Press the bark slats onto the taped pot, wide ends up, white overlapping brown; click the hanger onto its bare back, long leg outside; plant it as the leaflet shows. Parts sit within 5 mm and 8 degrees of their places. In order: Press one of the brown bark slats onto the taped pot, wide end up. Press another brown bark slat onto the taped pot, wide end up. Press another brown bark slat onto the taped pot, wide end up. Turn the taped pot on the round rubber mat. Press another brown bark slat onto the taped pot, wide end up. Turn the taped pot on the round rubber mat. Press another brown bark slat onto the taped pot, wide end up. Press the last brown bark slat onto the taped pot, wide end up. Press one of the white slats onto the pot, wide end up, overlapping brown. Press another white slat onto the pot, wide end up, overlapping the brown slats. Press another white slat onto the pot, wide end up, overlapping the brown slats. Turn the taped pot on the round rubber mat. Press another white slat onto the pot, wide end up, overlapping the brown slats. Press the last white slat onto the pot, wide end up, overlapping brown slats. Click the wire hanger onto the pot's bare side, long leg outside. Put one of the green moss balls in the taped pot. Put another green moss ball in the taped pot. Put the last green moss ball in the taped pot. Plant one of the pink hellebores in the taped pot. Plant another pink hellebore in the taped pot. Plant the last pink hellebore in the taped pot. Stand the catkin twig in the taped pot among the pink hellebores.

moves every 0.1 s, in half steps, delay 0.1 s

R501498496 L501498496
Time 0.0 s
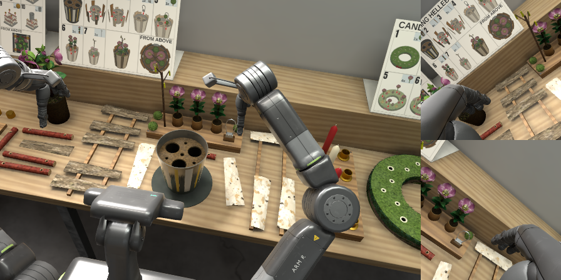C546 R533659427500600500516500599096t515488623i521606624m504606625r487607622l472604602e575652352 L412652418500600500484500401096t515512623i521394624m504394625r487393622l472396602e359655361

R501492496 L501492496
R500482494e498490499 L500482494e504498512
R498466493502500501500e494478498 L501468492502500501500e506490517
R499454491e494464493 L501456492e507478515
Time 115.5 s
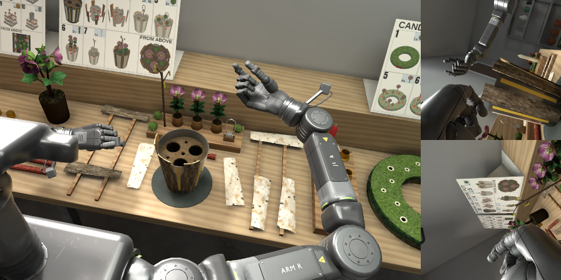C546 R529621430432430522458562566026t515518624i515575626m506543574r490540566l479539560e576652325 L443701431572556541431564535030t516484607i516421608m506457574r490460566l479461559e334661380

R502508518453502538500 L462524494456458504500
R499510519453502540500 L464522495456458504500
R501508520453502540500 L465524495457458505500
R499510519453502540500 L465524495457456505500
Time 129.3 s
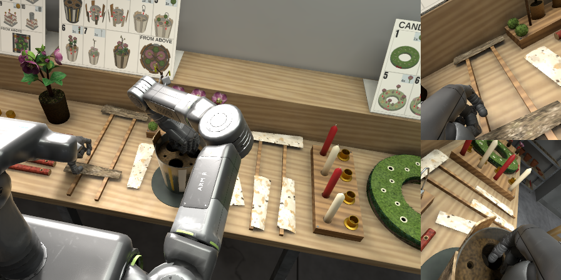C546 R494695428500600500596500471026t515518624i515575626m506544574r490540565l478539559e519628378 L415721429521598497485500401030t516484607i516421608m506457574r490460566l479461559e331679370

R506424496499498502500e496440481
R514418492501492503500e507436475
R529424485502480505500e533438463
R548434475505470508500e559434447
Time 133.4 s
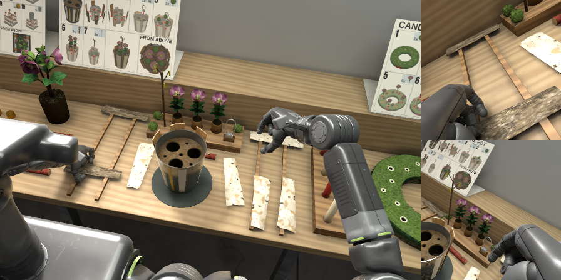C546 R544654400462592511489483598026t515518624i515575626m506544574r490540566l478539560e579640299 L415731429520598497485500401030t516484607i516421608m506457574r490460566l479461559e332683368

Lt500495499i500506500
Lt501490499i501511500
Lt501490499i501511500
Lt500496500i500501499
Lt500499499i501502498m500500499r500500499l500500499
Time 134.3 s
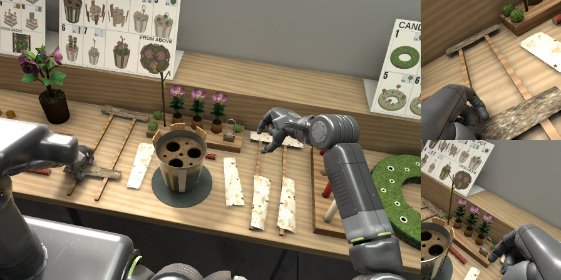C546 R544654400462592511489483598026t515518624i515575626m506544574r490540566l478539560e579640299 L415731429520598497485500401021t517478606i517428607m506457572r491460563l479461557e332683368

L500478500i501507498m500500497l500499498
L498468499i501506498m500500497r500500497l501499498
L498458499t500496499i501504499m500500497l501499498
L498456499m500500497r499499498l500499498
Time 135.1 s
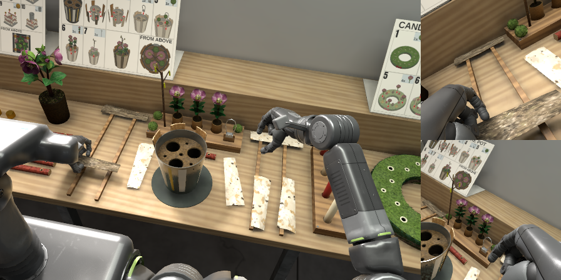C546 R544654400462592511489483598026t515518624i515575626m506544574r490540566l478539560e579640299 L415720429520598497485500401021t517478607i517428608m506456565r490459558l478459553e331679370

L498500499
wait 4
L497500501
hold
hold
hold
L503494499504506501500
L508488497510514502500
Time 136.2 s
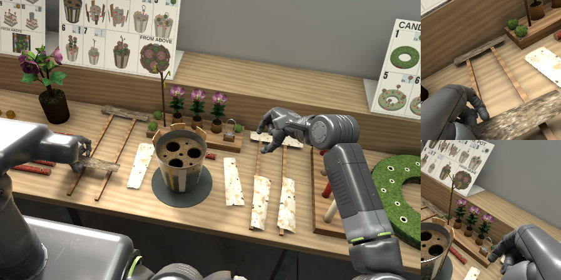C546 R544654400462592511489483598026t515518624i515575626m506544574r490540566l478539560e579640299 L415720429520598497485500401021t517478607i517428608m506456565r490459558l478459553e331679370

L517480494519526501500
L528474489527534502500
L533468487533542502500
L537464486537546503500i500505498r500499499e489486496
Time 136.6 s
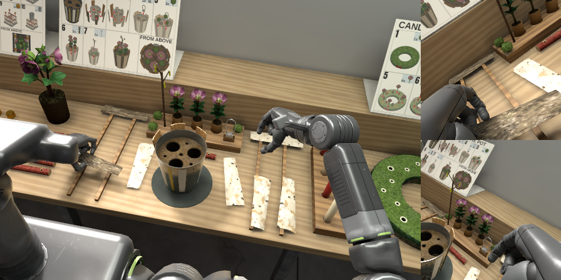C546 R544654400462592511489483598026t515518624i515575626m506544574r490540566l478539560e579640299 L420716428519598508466514407021t517478607i517428608m506456565r490459558l478459553e330678369

L538462485540546502500
L541462483540546500500t500495499m500500499l500500499
L541462481542544501500t501494499i501506498m500500498r500499499
L543462482544542502500t500493498i501507497l500500499
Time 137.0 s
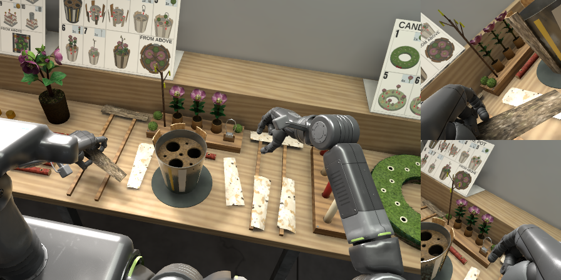C546 R544654400462592511489483598026t515518624i515575626m506544574r490540566l478539560e579640299 L428708426522593528438536430021t517478607i517428608m506456565r490458558l478459552e328676368

L545464478544542502500i501508497r500499499
L545466478546540503500t500491497r500499499l500499499
L545468477548538503500m500499499
L546472475549536506500
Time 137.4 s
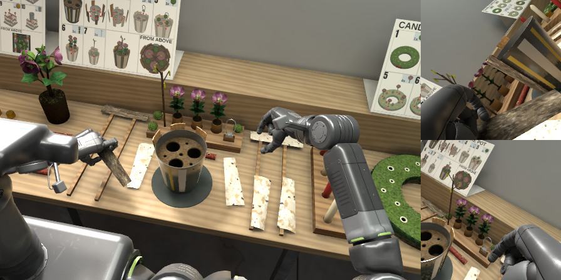C546 R544654400462592511489483598026t515518624i515575626m506544574r490540566l478539560e579640299 L438700422531581549422551464021t517478607i517428608m506456563r490457557l478458551e328676368

L547476473548534508500
L547480473548534508500
L547486473550536508500
L545490477550536508500
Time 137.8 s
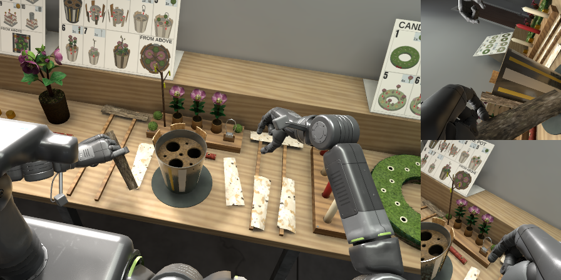C546 R544654400462592511489483598026t515518624i515575626m506544574r490540566l478539560e579640299 L448695417541564565415552503022t517478607i517428608m506455563r490457556l478458551e331678370

L543496476548534508500
L541500477548534510500
L541506477548536510500
L540508479550536510500
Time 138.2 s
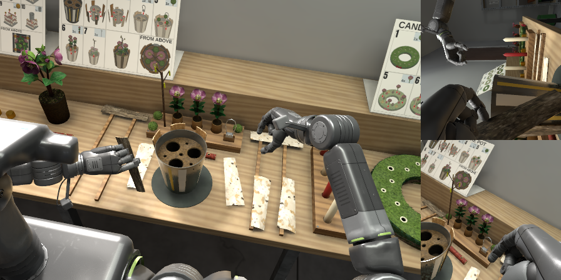C546 R544654400462592511489483598026t515518624i515575626m506544574r490540566l478539560e579640299 L458694413555542572417538540022t517478607i517428608m506455563r490457556l478458551e334679373

L538512478548536510500
L538514480545536511500
L537518486541534511500
L534520494535528509500
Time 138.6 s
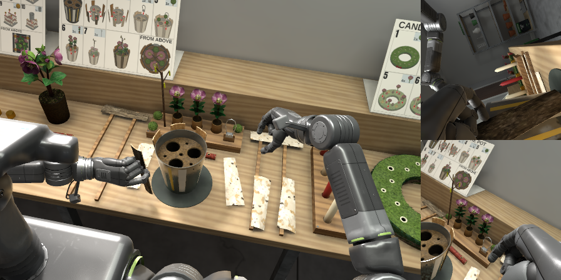C546 R544654400462592511489483598026t515518624i515575626m506544574r490540566l478539560e579640299 L467696408570523567429514569022t517478607i517428608m506455563r490457556l478458551e339675380

L532522501524520505500t500493498
L526522506514512503500t500494498i501507498r500500499
L516520508t500496499i501504499
L510512508m500501501r500500501l501501500
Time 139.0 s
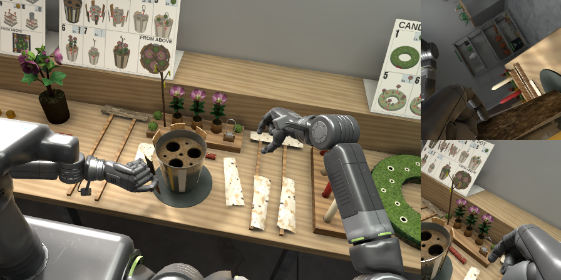C546 R544654400462592511489483598026t515518624i515575626m506544574r490540566l478539560e579640299 L473701409577516561438500578022t517478607i517429608m506455563r490457556l478458551e346674385

L505506504m500501502l501501501
hold
hold
hold
hold
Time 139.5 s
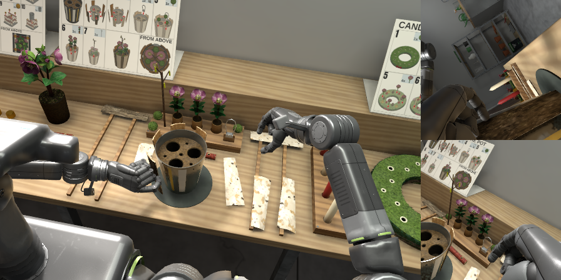C546 R544654400462592511489483598026t515518624i515575626m506544574r490540566l478539560e579640299 L475702410577516561438500578021t517478607i517428608m506456565r490457557l478459552e348676386

L499498502
L504500506
L509502510
L513504511
L513502511
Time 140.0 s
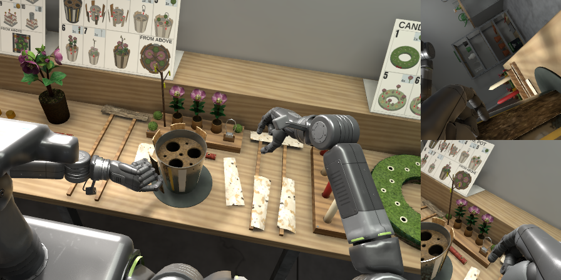C546 R544654400462592511489483598026t515518624i515575626m506544574r490540566l478539560e579640299 L476703411577516561438500578021t517478607i517428608m506456565r490457557l478459552e349676386

L511502511
L509500510502498501500
L508500507
L505498504
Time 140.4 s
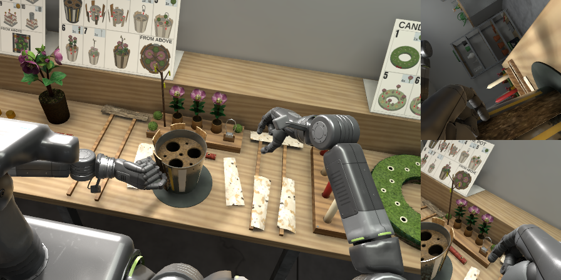C546 R544654400462592511489483598026t515518624i515575626m506544574r490540566l478539560e579640299 L479703413577516562437499578021t517478607i517428608m506456565r490457557l478459552e352676388

L501500503
L501500503501500496500t500495499r500501500
L499500502504500495500
L499500502505500493500i500506498m500500499r500500499
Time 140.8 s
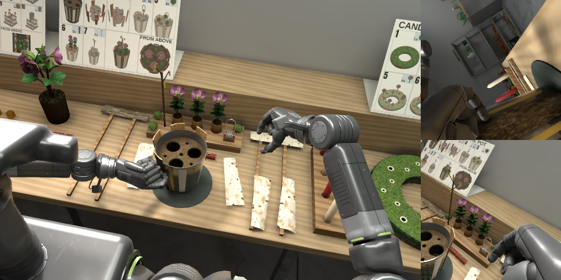C546 R544654400462592511489483598026t515518624i515575626m506544574r490540566l478539560e579640299 L479703414577515562437499578021t517478607i517428608m506456565r490458557l478459552e353677388

L499500502505500493500t501494498l500500499
L499500502504500495500t501493498i501507497
Lt501492498i501508497m500499499l500499499
Li501509497
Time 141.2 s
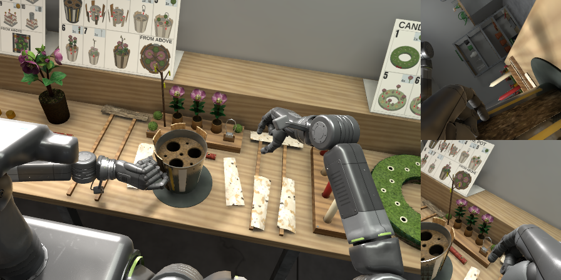C546 R544654400462592511489483598026t515518624i515575626m506544574r490540566l478539560e579640299 L479703414578510562437499578021t517478606i517428608m506456564r490457556l478459551e353681386

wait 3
Lt501496499i501504499
L498498499t500500499i500501500
L498496499t500499500
L498494499
L496492499t500499500
L496490499
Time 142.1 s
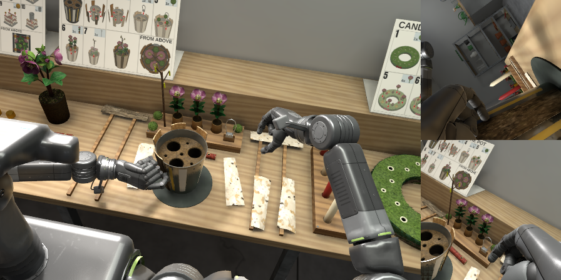C546 R544654400462592511489483598026t515518624i515575626m506544574r490540566l478539560e579640299 L479703414578510562437499578022t517479607i517428608m506455563r490457556l478458551e353681386

hold
L498494499i500501500
hold
Lt499499499
hold
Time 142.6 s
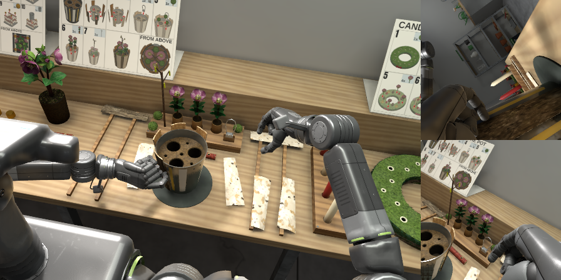C546 R544654400462592511489483598026t515518624i515575626m506544574r490540566l478539560e579640299 L479702414578510562438499578022t517479607i517428608m506455563r490457556l478458551e352681386

hold
Lt499498499
Li500502499
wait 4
Li500503500
hold
Lt500498500
Lt500500499i500501499
R493500502500494500500 Lt498505501i499495499m500501502r500501502l500501501
R488502504503486499500 Lt498507501i499494499m500502506l501502503
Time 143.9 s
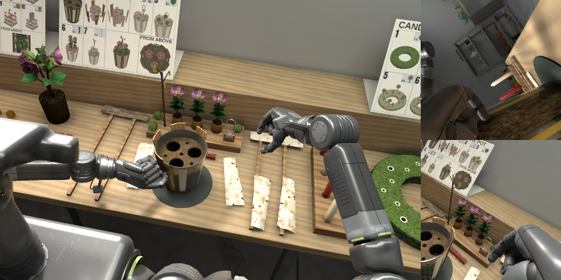C546 R544654400462592511489483598026t515518624i515575626m506544574r490540566l478539560e579640299 L479702413578510562438499578022t516479607i517428608m506455563r490457556l478458551e352681386

R475506510506474496500 Lt499506501i499494500m500502507r500502506l501502506
R465510512507462494500 Lt501502500m500501507r500501504l500501504
R458512516509450493500e496476545 Lm500500505
R454514519509444493500 L496500499m500500504r500500502l500500502
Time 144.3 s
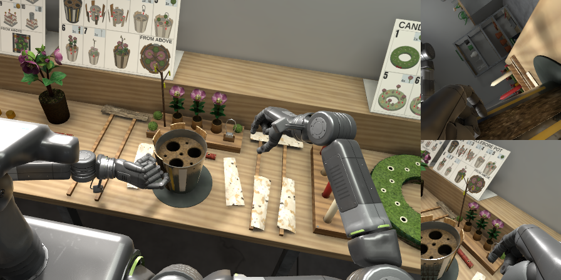C546 R540655402463593508472481594026t515518624i515575626m506544574r490540566l478539560e579638303 L479702414578510562437499578031t515485607i516422607m506457570r490459561l479460556e352680386

R454514521512442492500 L493498495
R454516519509442493500 L488498491r500500502
R457516518511440494500 L477494483r500500502l500500502
R457516518512440492500 L467490475498498499500t500502502i500498503
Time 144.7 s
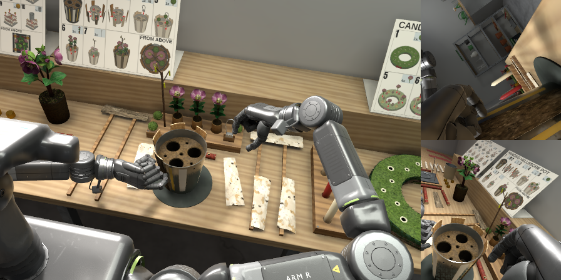C546 R531659405467594500437478574026t515518624i515575626m506544574r490540566l478539560e577634315 L478702413577510562437499578030t516485607i516422607m506457574r490459563l478460558e351680385

R457514518512442492500 L456488475494492498500t499507509i499493511r500500502
R458514516510442491500e472490579 L450490479489486496500t500510515i500491517l501501501
R458516516510442491500e467486575 L450492492479474494500t499514514i499486514
R458514516510442491500 L452496507471464493500t501517508i500487507
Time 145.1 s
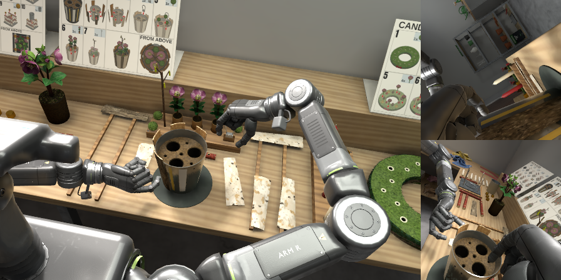C546 R523662409473596494411478540026t515518624i515575626m506544574r490540566l478539560e573632331 L470700409574512566433503575040t515491616i515414619m506457574r490459565l478460559e343681380

R458516516510442491500 L453502523467456492500t501516502i500488501
R455516517512440492500 L450502535468454490500t502511499i501490498
R451518518512440490500 L449504543466452489500t499506499
R447518516511442489500e442494574 L447506550464452488500
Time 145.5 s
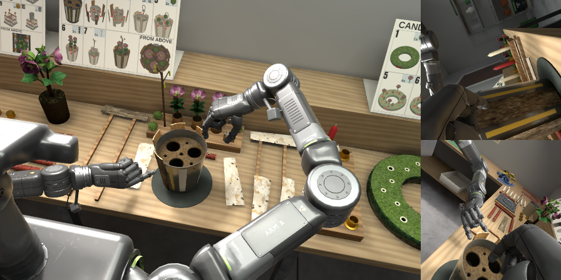C546 R515666413482598492402482499026t515518624i515575626m506544574r490540566l478539560e564631346 L460701413555525580416521550067t516510624i515398625m506457574r490459566l479461560e338689370

R442520517511442489500e434490571 L449506560462452488500i500497499e503526475
R439520520511442487500 L451506571462454488500
R441520520511446487500 L457506584459454489500
R444518517511450489500 L463506593459456489500
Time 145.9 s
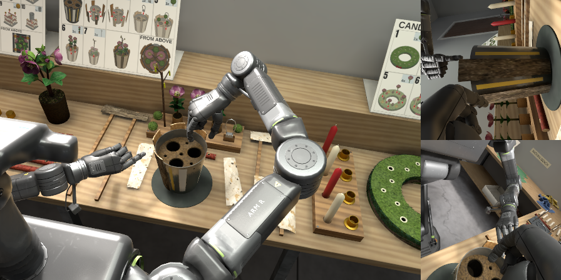C546 R505670417492600494410491458026t515518624i515575626m506544574r490540566l478539560e552630361 L449703426530544585408537513071t515512623i515395624m506457574r490459566l479461560e338694364

R457514511507462492500 L472506603457458488500
R470510506507474494500 L476508608457460490500
R487504501503486497500 L481508611457460490500
L484508614454460491500
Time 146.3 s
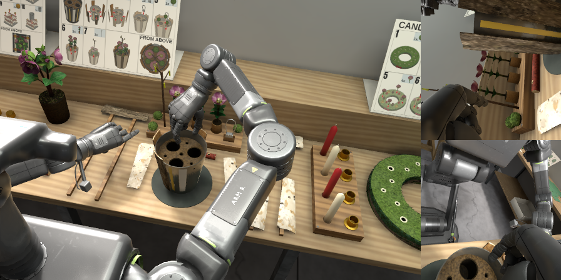C546 R496674420499600499424499435026t515518624i515575626m506544574r490540566l478539560e541631369 L441707446511566574413542474071t515512623i515394624m506457574r490459566l479461560e345693372

L487510608455460489500
R501498498 L486510604457460490500
L486512593457460490500
L482512587457458488500
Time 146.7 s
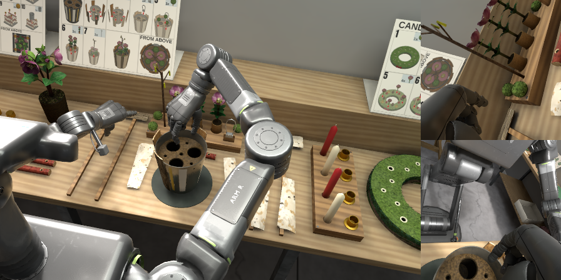C546 R495674420500600499426500433026t515518624i515575626m506544574r490540566l478539560e540631370 L437710468498586550428534439071t515512623i515394624m506457574r490459566l479461560e358689383

L479514578457458488500
L476516568459456489500
L476512557464458488500
L475512548468462490500
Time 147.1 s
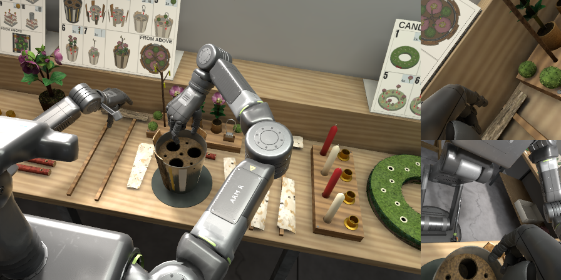C546 R495674420500600499426500433026t515518624i515575626m506544574r490540566l478539560e540631370 L433714483496598521452516414071t515512623i515394624m506457574r490459566l479461560e373682392

L479508537477470493500
L485506522484480496500
L492502510493488497500
L495498502
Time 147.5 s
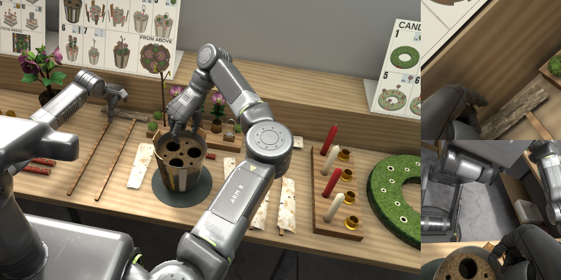C546 R495674420500600499426499433026t515518624i515575626m506544574r490540566l478539560e540631370 L430717490500600501473501404071t515512623i515394624m506457574r490459566l479461560e385674397

hold
hold
R499498497
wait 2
R497498497 L500498496
hold
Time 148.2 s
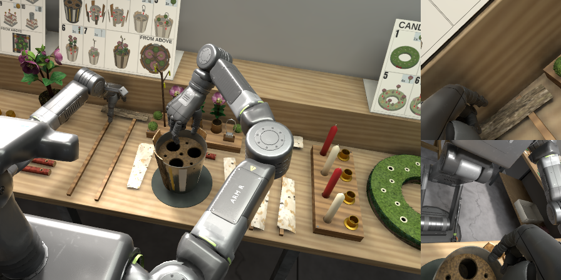C546 R495674420500600499426499433026t515518624i515575626m506544574r490540566l478539560e540631370 L429717491500600500475500403071t515512623i515394624m506457574r490459566l479461560e386673397

L500496496
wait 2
L499498497
R499502497
R501508498
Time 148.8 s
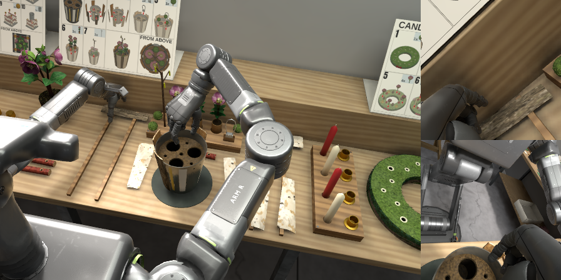C546 R495674420500600499426499433026t515518624i515575626m506544574r490540566l478539560e540631370 L429717490500600500475500403071t515512623i515394624m506457574r490459566l479461560e386673397

R501520498e500506500
R501536496e503508499
R501550496503500499500e506520500
R501562496e506530500
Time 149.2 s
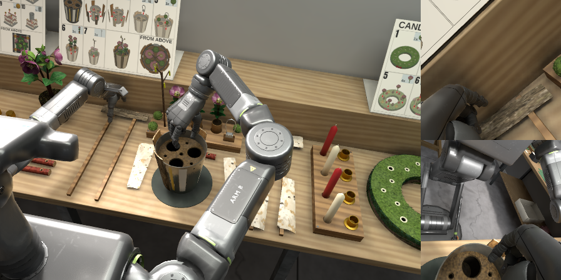C546 R495680420500600499426500433026t515518624i515575626m506544574r490540566l478539560e540632370 L429717490500600500475500403071t515512623i515394624m506457574r490459566l479461560e386673397

R501564496e506532500
R501562496e500532506
R501550498e498526506
R499540497
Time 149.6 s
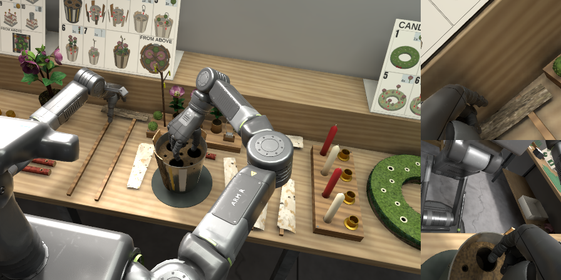C546 R495693420500600500426500433026t515518624i515575626m506544574r490540566l478539560e542638370 L429717491500600500475500403071t515512623i515394624m506457574r490459566l479461560e386673397

R499530497
R499516497
R498508499
hold
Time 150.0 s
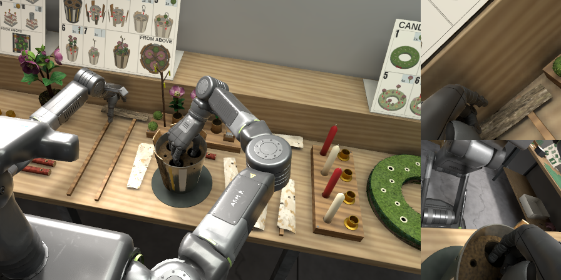C546 R495699420500600500426501433026t515518624i515575626m506544574r490540566l478539560e542641370 L429717490500600500475500403071t515512623i515394624m506457574r490459566l479461560e386673397

hold
Rt500502500i500497500
Rt500507500i500491500
Rt499512500i500487500
Rt500512500i500493500
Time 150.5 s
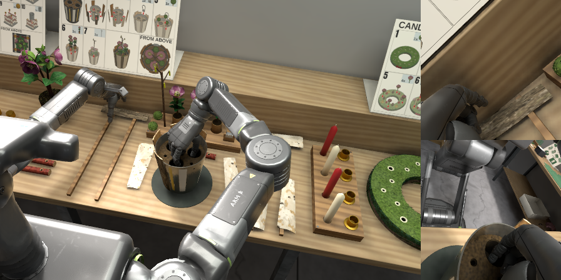C546 R495699420500600500426501433023t515520624i515572626m506544574r490540566l478539560e542641370 L429717490500600500475500403071t515512623i515394624m506457574r490459566l479461560e386673397

Rt500503500i500497499
Rt501507497i502487496m500500499r500500499l501500499
Rt502520493i504474491m500500497r500500497l501500497
Rt504532487i507465484
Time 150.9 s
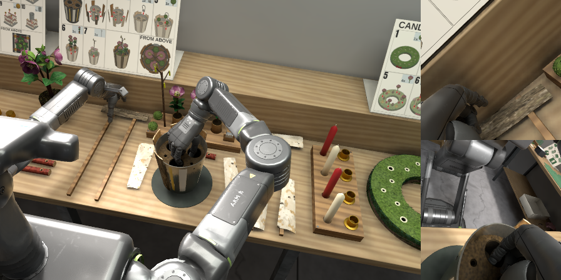C546 R495699420500600500426501433013t515527624i515566625m506544574r490540565l479539559e542641370 L429717490500600500475500403071t515512623i515394624m506457574r490459566l479461560e386673397

Rm500500497r500500497
Rt504534486i507466484m500500497r500500497l501500497
Rm500500497
Rm500500497r500500497
Rm500500497r500500497l500500498
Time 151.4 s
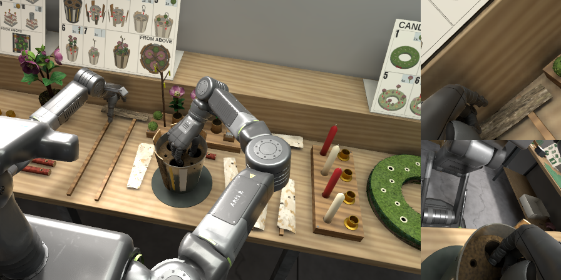C546 R495699420500600500426500433012t515527624i515564625m507544569r490540561l479539555e542641370 L429717490500600500475500403071t515512623i515394624m506457574r490459566l479461560e386673397

hold
Rt504533487m500500497r500501498l500501498
hold
hold
